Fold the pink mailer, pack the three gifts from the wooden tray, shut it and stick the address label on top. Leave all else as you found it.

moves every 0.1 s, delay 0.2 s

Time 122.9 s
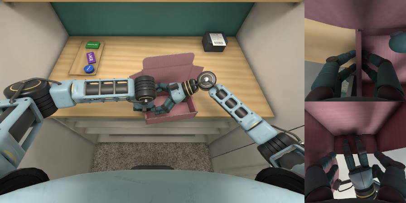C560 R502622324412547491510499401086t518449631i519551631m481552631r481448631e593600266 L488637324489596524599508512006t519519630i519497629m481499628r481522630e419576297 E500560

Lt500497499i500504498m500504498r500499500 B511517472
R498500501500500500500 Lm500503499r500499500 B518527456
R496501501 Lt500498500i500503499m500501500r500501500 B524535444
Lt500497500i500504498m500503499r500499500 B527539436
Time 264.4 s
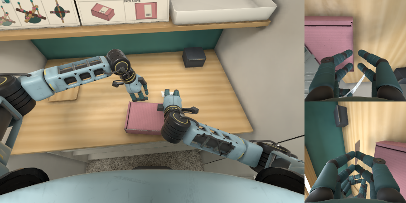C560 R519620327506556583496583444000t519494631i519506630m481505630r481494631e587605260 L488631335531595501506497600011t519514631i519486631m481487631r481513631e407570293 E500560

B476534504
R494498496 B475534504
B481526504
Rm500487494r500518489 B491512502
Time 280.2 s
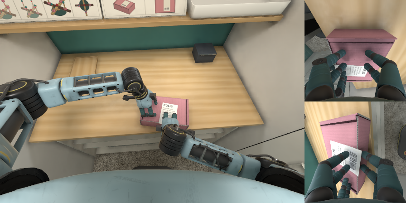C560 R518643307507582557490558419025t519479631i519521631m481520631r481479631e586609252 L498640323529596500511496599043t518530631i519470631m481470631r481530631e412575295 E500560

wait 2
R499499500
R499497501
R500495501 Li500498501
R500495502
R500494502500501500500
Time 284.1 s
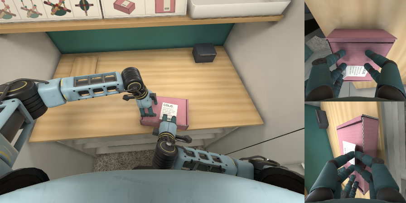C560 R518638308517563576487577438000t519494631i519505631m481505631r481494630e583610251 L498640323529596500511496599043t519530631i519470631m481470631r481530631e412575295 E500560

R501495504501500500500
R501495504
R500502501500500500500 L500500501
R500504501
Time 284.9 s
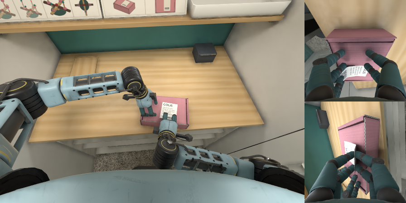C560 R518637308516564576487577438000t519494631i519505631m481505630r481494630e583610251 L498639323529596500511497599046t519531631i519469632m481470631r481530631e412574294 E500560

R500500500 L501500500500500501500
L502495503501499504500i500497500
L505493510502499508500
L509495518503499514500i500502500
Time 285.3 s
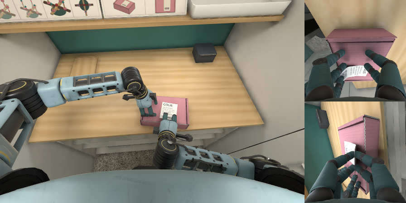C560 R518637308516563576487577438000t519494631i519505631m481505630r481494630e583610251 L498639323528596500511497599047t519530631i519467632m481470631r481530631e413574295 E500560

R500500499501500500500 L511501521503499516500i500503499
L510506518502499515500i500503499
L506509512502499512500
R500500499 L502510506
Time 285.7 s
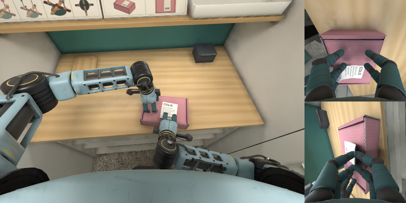C560 R518637308516563576487578439000t519494631i519505631m481505630r481494630e583610251 L501639330511599503510496599045t519530631i519469631m481470631r481530631e425572300 E500560

L500508502501499504500
hold
hold
Li500501501
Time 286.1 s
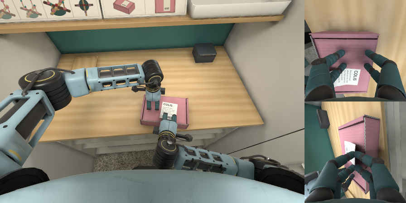C560 R518637309516563576487578439000t519494631i519505631m481505630r481494630e583610252 L502641332503600504510496599045t519530631i519469631m481470631r481530631e431572302 E500560

R500500500 Li500502501
hold
L499505500501500499500t500501500
R500498501
R500497501 Li500503501
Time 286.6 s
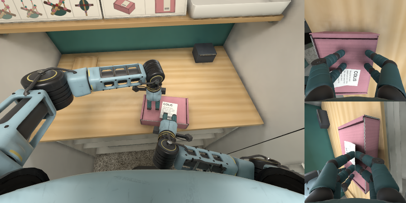C560 R518637309516563576487578439000t519494631i519505631m481505630r481494630e583610252 L502641332503600504510496599045t519530631i519469631m481470631r481530631e431571302 E500560

R500495502
R500494502500499500500
R500494502
R500494503
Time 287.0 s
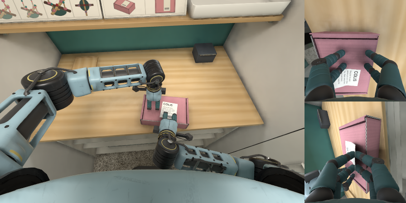C560 R518636309516563576487578439000t519494631i519505631m481505630r481494630e583610252 L502641332503600504510496599045t519530631i519469631m481470631r481530631e431571302 E500560

R500494503
R500494503 Li500503501
R500494503
R500494502 Li500504502
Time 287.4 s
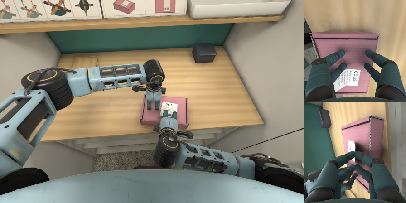C560 R518633310516563576487578438000t519494631i519505631m481505630r481494630e583610253 L502641332503600504510496599045t519530631i519469631m481470631r481530631e431571302 E500560

R500493502
R500493502
R500493502
R500493502
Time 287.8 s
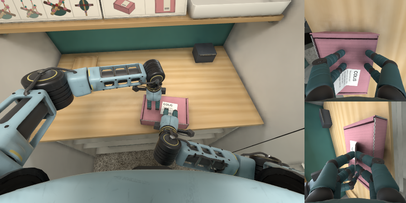C560 R518632311516563576487578438000t519494631i519505631m481505630r481494630e583610254 L502640332502600503510497599045t519530631i519469632m481470631r481530631e431571302 E500560

R500493502 Li500505500
R501495504t500515492i500475485r500522486
R501495505
R501495505
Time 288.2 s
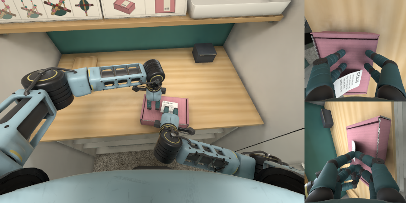C560 R519629313516563576487578439000t519494631i519505631m481505630r481494630e583609255 L502641332503600503510496599044t519530631i519470631m481470631r481530631e431571302 E500560

R500495503
R500494502
R500494502
R500494503
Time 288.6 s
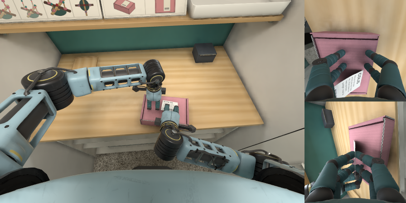C560 R519628314515563576487578438000t519494631i519505631m481505630r481494630e583609256 L502641332503600503510497599045t519530631i519470631m481470631r481530631e431571302 E500560

R500494503
R500494503
R501494503 Li500505500
R501494503
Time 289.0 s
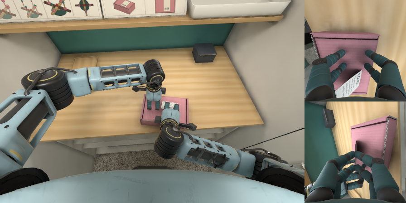C560 R519625315516563576487578439000t519494631i519505631m481505630r481494630e583609257 L502641332503600503510497599045t519530631i519470631m481470631r481530631e431571302 E500560

R500494503
R500494503 Lt500499500
R500494503
R501495503
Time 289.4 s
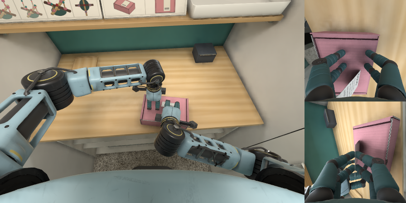C560 R519623316515563576487578438000t519494631i519505631m481505630r481494630e582609258 L502641332503600503510496599045t519530631i519470631m481470631r481530631e431571302 E500560

R501495502
hold
R500498501
hold
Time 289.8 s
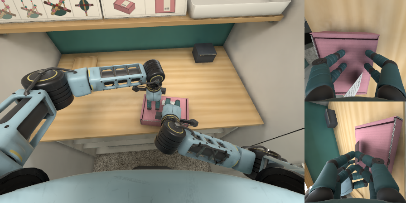C560 R520621317515563576487578439000t519494631i519505631m481505630r481494630e582609258 L502641332503600503510496599044t519530631i519470631m481470631r481530631e431571302 E500560

hold
hold
R500501503502498499500 L499499501
R500501505503497499500 L499493501i500506501
R501501507504496499500 L499487504501501497500
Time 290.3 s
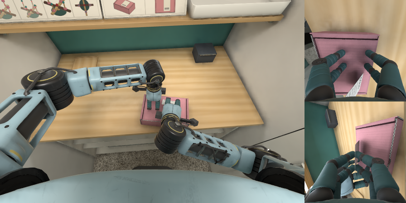C560 R520621317515563576487578439000t519494631i519505631m481505630r481494630e582609259 L502641332503600503510496599044t519530631i519470631m481470631r481530631e431571302 E500560

R501500507504496500500 L500482506i500499500
R501500506504496500500 L499483506500501497500i500496499
R501500505504497500500 L500486505500501497500
R500501503 L500491503
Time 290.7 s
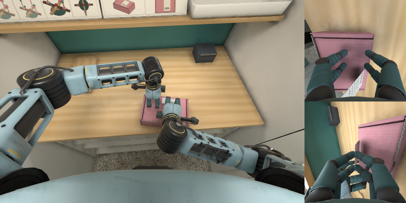C560 R520622319512559580491581442000t519494631i519505631m481505630r481494630e586607258 L502636333505600504510495599040t519530631i519474632m481470631r481530631e429569301 E500560

hold
Li500499500
hold
hold
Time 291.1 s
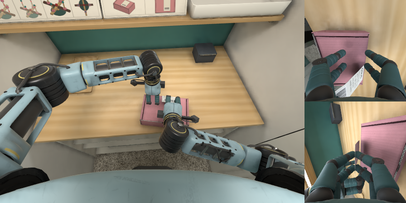C560 R520622321511557582492582444000t519494631i519505631m481505630r481494630e587607258 L502633335507600504511495599043t519530631i519470631m481470631r481530631e429569302 E500560

R500499499
R500500499 Lt500494500i500506500m500506500r500494500
R500503498 Lt500488500i500512500m500512500r500488500
R499507496 Lt500488500m500512500
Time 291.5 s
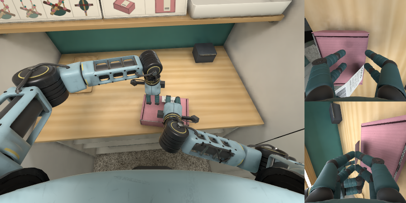C560 R520622321511557582492582444000t519494631i519505631m481505630r481494630e587606258 L502633335507600504511495599041t519528631i519471631m481471631r481529631e428569302 E500560

R499510494 Lt500495500i500510500m500505500r500489500
R499512493 Lt500495500i500504500m500505500r500495500
R499513492 Lt500499500i500501500m500502500r500499500
R499513491 L501500499t500495498i500505498m500508497r500495498
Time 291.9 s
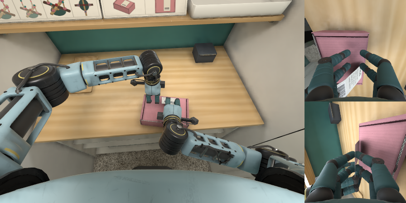C560 R520626319511557582492582444000t519494631i519505631m481505630r481494630e587607257 L502633335507600504511495599017t519517631i519483631m481482631r481517631e429569302 E500560

R499513491 L506501499500500501500t500499500i500501500m500501500r500499500
R499513491 L513501499t500495499i500507498m500507498r500493498
R499514492 L522502499500500502500t500492497i500512495m500512495r500487495
R499514492 L528503498501500503500t500501501i500498501m500499501r500502501
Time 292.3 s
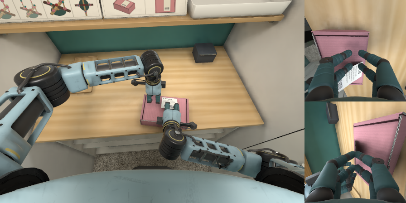C560 R520631316511557582492582444000t519494631i519505631m481505630r481494630e588607255 L505634335506600504511496599009t519512630i519488630m481488630r481512630e431569302 E500560

R499514493 L529504497501500503500i500495502r500505502
R500514494 L528505496501500503500r500507503
R500512496 L525506496501500503500
R499510497 L522506496t500501500i500499501
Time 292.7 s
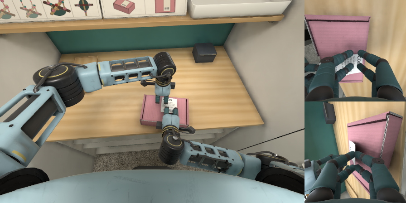C560 R519636314511557582492582444000t519494631i519505631m481505630r481494630e587608253 L515636334502600504511496599012t519514631i519486630m481486631r481514631e442569303 E500560

R499506498t499514493i500475484r500523486 L515507497
L507508497
L501510498500500500500
L499510499
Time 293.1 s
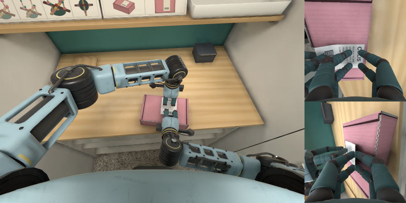C560 R519638314511557582492582444000t518494631i519505631m481505630r481494630e587608252 L520638334501600505511495599014t519515631i519485631m481486631r481515631e450570302 E500560

L499508499
L499507499
Lm500499500
L499505500m500498501
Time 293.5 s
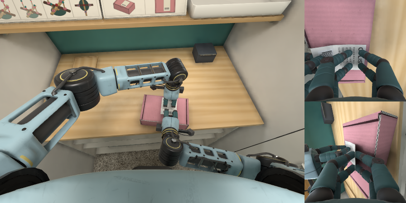C560 R519638314511557582492582444000t518494631i519505631m481505630r481494630e588608253 L520640334501600504511496599013t519515631i519486630m481486631r481515631e451571302 E500560

Li500498501
Lm500497501
hold
Rt500511495i500480489m500482490r500518490 Li500497501
Rt500504499i500493497m500494497r500506497
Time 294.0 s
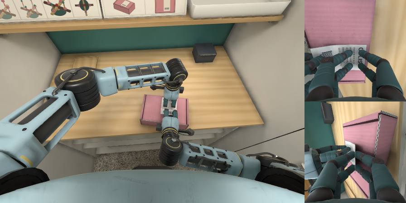C560 R519638315511557582492582444000t518494631i519505631m481505630r481494630e588608253 L520640334501600504511496599012t519515631i519486630m481486630r481515631e451571302 E500560

Rt500499500i500501500m500501500r500499500 Li500497502m500497502
Rt500497500i500503500m500503500r500497500
Rt500495500i500505500m500504500r500495500 Lm500496502
Rt500490500i500512499m500511500r500489500 Li500496502
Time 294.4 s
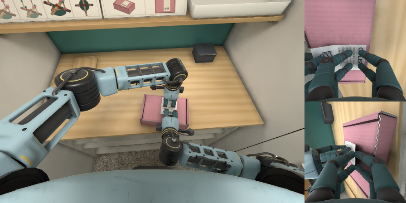C560 R519638315511557582492582444000t519492631i519508632m481508631r481492630e588608253 L520640334501600504511496599012t519515631i519486630m481486631r481515631e451571302 E500560

Ri500512499m500509500r500492501
Ri500510498
Ri500507498 Lm500495502
Rr500499500 Li500496502
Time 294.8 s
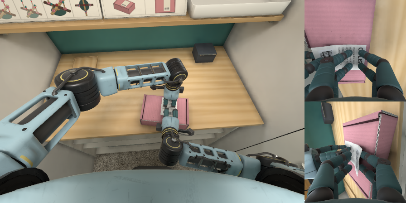C560 R519638315511557582492582444019t519483631i519518631m481517631r481484631e588608253 L520640334501600504511496599013t519515631i519486631m481486631r481515631e451571302 E500560

Ri500504500
Ri500503501
R499499497 Li500496502
R499498498i500502501
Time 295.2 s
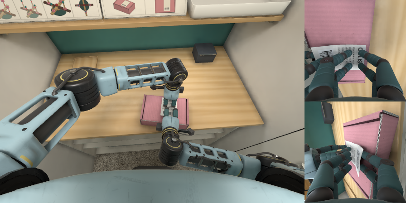C560 R519638315511557582492582444021t519483631i519520630m481517631r481483631e588608253 L520640334501600504511496599013t519515631i519485631m481485631r481515631e451571302 E500560

R499497498i500501501
hold
R500498499i500499501
Ri500497500 Lm500495502
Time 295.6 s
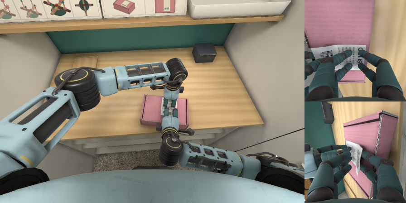C560 R519637314511557582492582444022t519483631i519521631m481518631r481483631e588608253 L520640334501600504511496599013t519515631i519485631m481485631r481515631e451571302 E500560

Ri500497500
Li500495502
hold
Ri500499500
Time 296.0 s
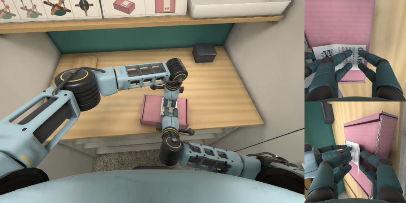C560 R519637314511557582492582444019t519483631i519518631m481518631r481483631e588608253 L520640334501600504511496599013t519515631i519485631m481485631r481515631e451571302 E500560

R499500499
R499499495 Li500495503
R498498490499500500500
R498497482497500500500
R498496476494500500500 Lm500495502
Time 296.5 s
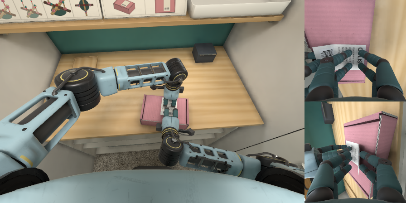C560 R519637313511557581492582444019t519483631i519517631m481518631r481483631e588608252 L520640334501600504511496599013t519515631i519485631m481485631r481515631e451571302 E500560

R502495470489499501500 Li500495502
R507495468485499502500 L499505500
R513498467482499502500 L499500500
R515500469482500502500 L499495498500500500500
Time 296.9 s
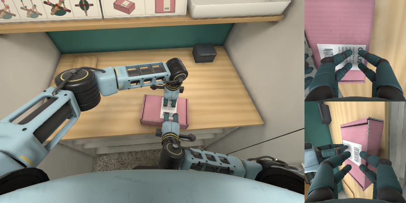C560 R520635303509566574492575434019t519483631i519517631m481518631r481483631e589608249 L520640334500600504511496599013t519515631i519485631m481485631r481515631e451571302 E500560

R514502474485500501500 L498493492
R508502484 L497494485i500498500m500499500
L497496486i500502498m500503498
Li500504498m500504498
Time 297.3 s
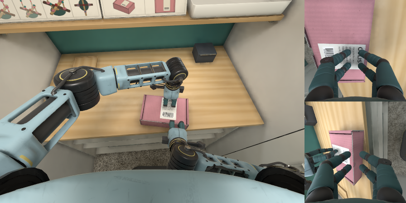C560 R524636294507578562491562422019t519483631i519517631m481518631r481483631e594606244 L520639332500600504511496599017t519515631i519481633m481481633r481515631e449570301 E500560

hold
hold
hold
L499505499500501500500
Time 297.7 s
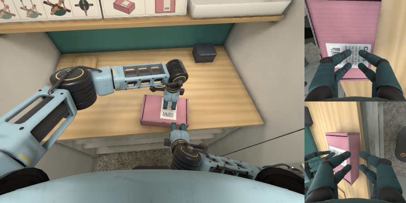C560 R525636293508579561491561421019t519483631i519517631m481518631r481483631e594606245 L520638330500600504511496599014t519515631i519484631m481484631r481515631e448570302 E500560

L499510499
L499510499500501500500
L499507500
hold
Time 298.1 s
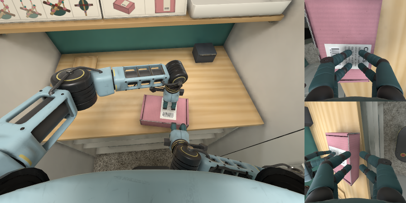C560 R525636293508579561491561422019t519483631i519517631m481518631r481483631e594606245 L520640330500600504512496599014t519515631i519485631m481485631r481515631e449571302 E500560

L499504500
L499499500
L499494498
L498493489
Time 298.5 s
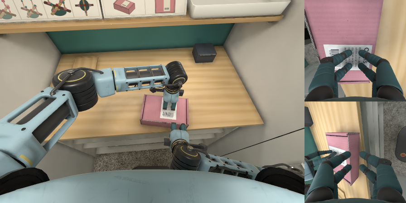C560 R525636293508579561491561422019t519483631i519517631m481518631r481483631e594606245 L520641330500600504512496599014t519515631i519485631m481485631r481515631e449571302 E500560

L497494480
L497502481
R499499498 L498508489
L499510496
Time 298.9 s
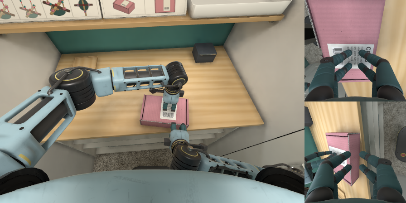C560 R525636293508579561491561421019t519483631i519517631m481518631r481483631e594606244 L519639326500600504512496599014t519515631i519485631m481485631r481515631e446571302 E500560

L499507499
hold
L499504500
L499499500
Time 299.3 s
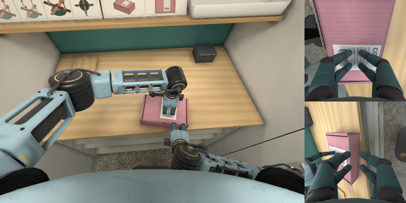C560 R525636293508579561491561422019t519483631i519517631m481518631r481483631e594606245 L519641325500600504512496599014t519515631i519485631m481485631r481515631e446572302 E500560

L499494498
L498493488
L497494479
L497502480
L498508489
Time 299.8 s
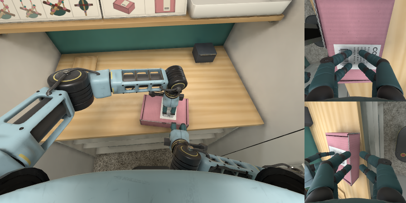C560 R524636293508579561491561421019t519483631i519517631m481518631r481483631e594606244 L518639322500600504512496599014t519515631i519485631m481485631r481515631e444572301 E500560

L499509497
L499507499
hold
hold
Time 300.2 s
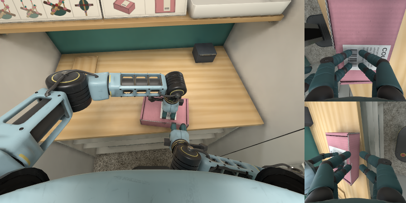C560 R525636293508579561491561422019t519483631i519517631m481518631r481483631e594606245 L518641319500600504512496599014t519515631i519485631m481485631r481515631e444573302 E500560

hold
L499499500
L499492500
L499483500
L499477499
L499481498
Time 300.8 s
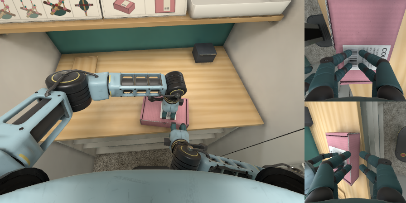C560 R525636293508579561491561421019t519483631i519517631m481518631r481483631e594606244 L518639319500600504512496599014t519515631i519485631m481485631r481515631e444572302 E500560

hold
hold
hold
hold
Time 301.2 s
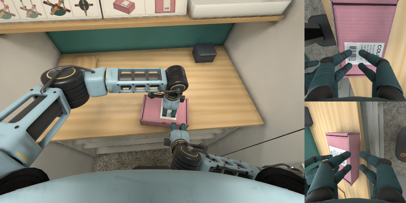C560 R525636293508579561491561422019t519483631i519517631m481518631r481483631e594606245 L518634319500600504512496599014t519515631i519485631m481485631r481515631e443570303 E500560

Rt500488500i500512500m500512500r500488500 L486495503499500497500t500512500i500488500m500488500r500512500
Rt500485500i500515500m500515500r500485500 L472490507499500495500t500517500i500483500m500483500r500517500
L459486510499500492500i500485500
L454484511499500491500
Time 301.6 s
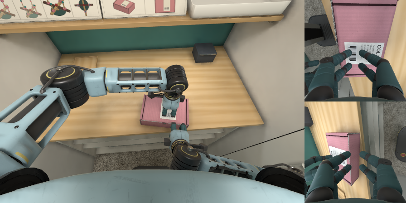C560 R524636293508579561491561422030t519476631i519523631m481523631r481477631e593606245 L515633319502600503512497599026t519522631i519480631m481479631r481521631e437569303 E500560

R499500499500500500500 L452483512499500491500
L452483513499500491500
L453483513498500491500
L454484512498500491500
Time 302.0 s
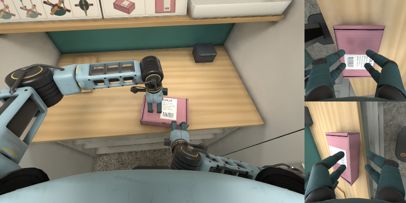C560 R525636293507579561491561421048t519468631i519532631m481532631r481468631e594606244 L500627324513599502512496599047t519532631i519468631m481468631r481532631e418567299 E500560

L459486510499500493500
L467489508499500494500
L480493505
L491497502
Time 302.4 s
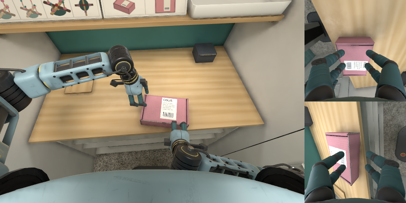C560 R525636293507579561491561421049t519468631i519532631m481533631r481468631e595606245 L483621329525597501511496599048t519532631i519468631m481468631r481532631e403565292 E500560

L498499500500500500500
hold
R500499499
hold
